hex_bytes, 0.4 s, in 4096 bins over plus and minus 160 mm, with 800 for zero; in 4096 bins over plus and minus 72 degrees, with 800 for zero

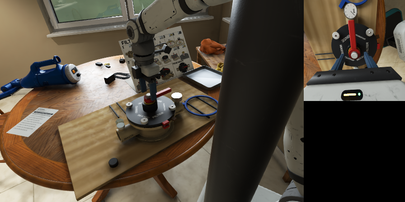R -47 346 550, -1 100 0, 53 0 -85, 60. Base. Camera 529, -6 57 82, 100 10 0

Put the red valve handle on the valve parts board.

8018018CB800800800748800800800
